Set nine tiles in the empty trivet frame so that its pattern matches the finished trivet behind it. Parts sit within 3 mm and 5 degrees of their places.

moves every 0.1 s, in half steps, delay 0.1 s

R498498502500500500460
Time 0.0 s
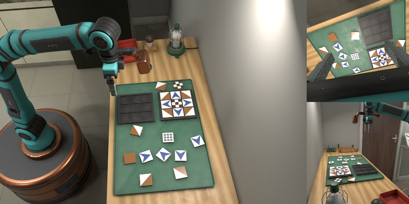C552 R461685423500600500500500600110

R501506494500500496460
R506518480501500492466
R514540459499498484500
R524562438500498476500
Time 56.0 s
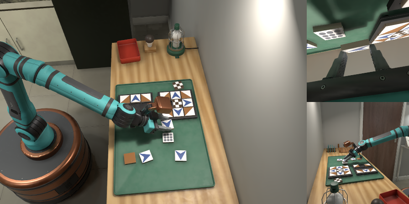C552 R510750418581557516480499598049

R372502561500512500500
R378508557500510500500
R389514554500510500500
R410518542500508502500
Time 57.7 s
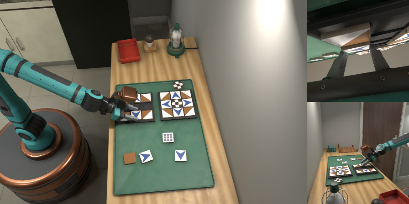C552 R475757435581558507491500600049

hold
hold
R498498500
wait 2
R498498500500500500513
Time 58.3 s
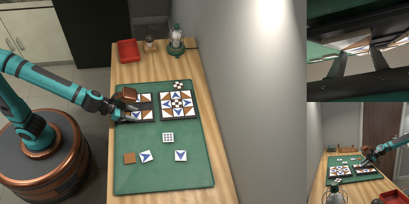C552 R475758435581558507491500600049

hold
hold
hold
R498490502
R498476502
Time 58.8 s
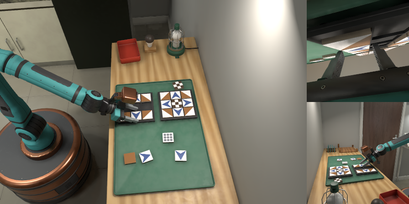C552 R475758435581558507491500600062

R507466493
R520468478500502498500
R542476458
R560482437500504500500
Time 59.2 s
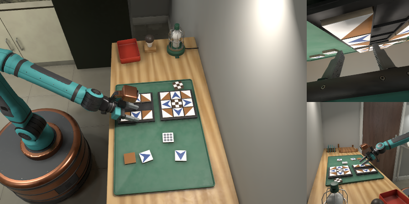C552 R477753433582557507491500600062

R575484423500506500500
R584488413500506500500
R587492410500506498500
R589496410500506498500
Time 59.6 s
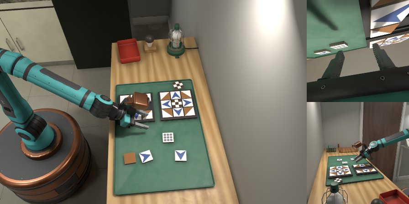C552 R491751420581558505494500600062

R589498408500506498500
R589500408500506500500
R589502408500506500500
R589504410500506500500
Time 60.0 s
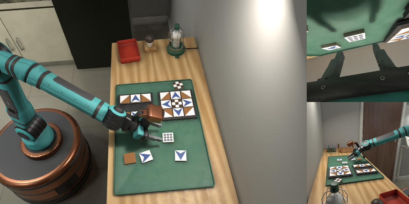C552 R504752406582558503497500600062

R586508414498506498500
R582512417498506498500
R571514430498506498500
R553514445
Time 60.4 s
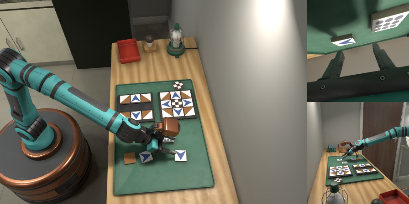C552 R521754389582558500500500600062

R535510465
hold
R505500494500502500500
hold
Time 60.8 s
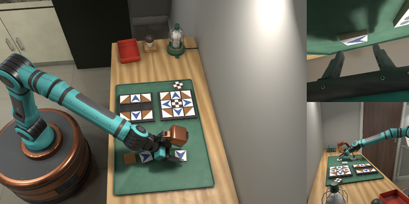C552 R527756383582557499502500600062

R498496502
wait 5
R498496504
hold
hold
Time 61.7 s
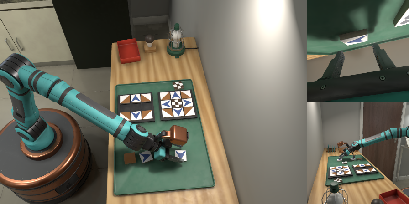C552 R527756382582558498502500600062

hold
R498510502
R500522502
R500524502
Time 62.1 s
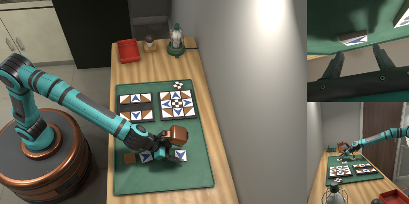C552 R527757383582558498502500600062

R500518502
hold
hold
hold
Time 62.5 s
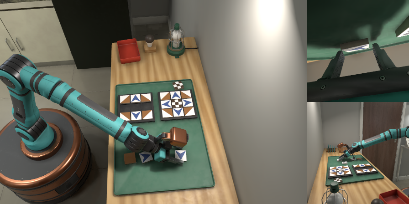C552 R527760383582558498502500600062

R498498502500500498482
hold
hold
hold
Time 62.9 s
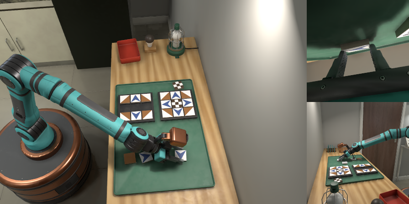C552 R527760383582557498502500600049

R498494500
R498482500500500500494
R496470504498502500500
R485464515498508500500
R472468526500516500500
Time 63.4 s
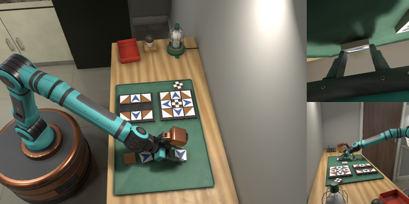C552 R527758383582557498503500600049

R460474537500522500500
R456480542500526500500
R454482544500528500500
R458484540500526500500
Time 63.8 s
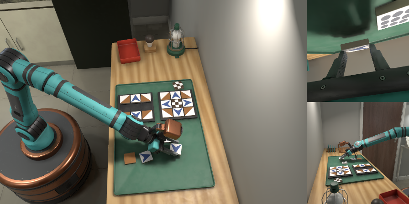C552 R521754389581557487516500599049

R460486537500524500500
R465488533500522500500
R465490533500522500500
R465492533500522500500
